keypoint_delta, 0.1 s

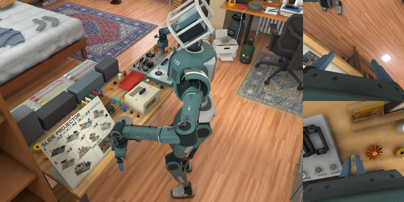R 88 1179 1958, -1 100 0, 52 0 85, 15. L -150 1050 750, 0 100 0, -4 0 -100, 110. Base. Camera 1201, -1 67 75, 100 1 0

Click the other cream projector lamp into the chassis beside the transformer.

R499480499508500512493500487 B500500500
